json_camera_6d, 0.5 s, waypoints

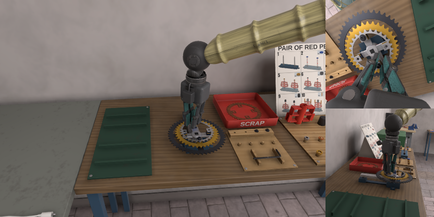R 105 40 783, 1 84 55, -79 -33 52, 15. Camera 558, -2 -84 -55
{"arm": {"position": [0.105, 0.040, 0.783], "rotation": [-0.612, 0.438, -0.659, -0.791, -0.327, 0.517], "gripper": 0.015}}

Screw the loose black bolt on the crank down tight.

{"arm": {"position": [0.120, 0.041, 0.783], "rotation": [0.447, 0.488, -0.750, -0.895, 0.252, -0.369], "gripper": 0.015}}
